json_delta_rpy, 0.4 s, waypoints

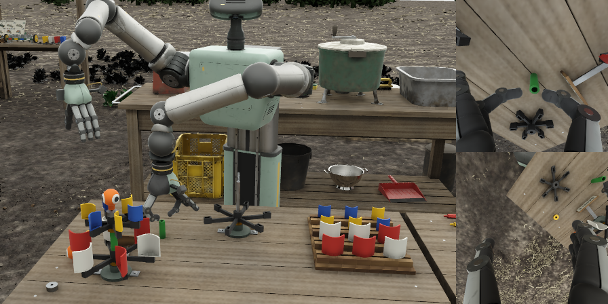R 552 -293 1133, -1 -1 -100, 37 93 -1, 126, tips 0 -75 145, 23 74 147, 0 74 147, -23 74 147. L 555 8 903, 0 -1 -100, 92 -39 0, 29, tips 0 24 129, 23 -103 129, 0 -22 130, -23 -102 130. Base. Camera 1668 764 1550, -85 -42 -31, -44 90 1

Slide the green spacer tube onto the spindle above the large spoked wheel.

{"right": {"position": {"x": 0.4, "y": -0.1, "z": -0.3}}, "left": {"position": {"x": 0.1, "y": 0.3, "z": -26.2}, "rotation": {"roll": 0.0, "pitch": 0.1, "yaw": 0.5}, "grip": 0.18, "thumb": {"thumb_x": 0.0, "thumb_y": -5.0, "thumb_z": 0.0}, "index": {"index_x": 0.0, "index_y": -0.2, "index_z": -0.1}, "middle": {"middle_x": 0.0, "middle_y": 5.0, "middle_z": 0.0}, "ring": {"ring_x": 0.0, "ring_y": -1.5, "ring_z": -0.7}}}
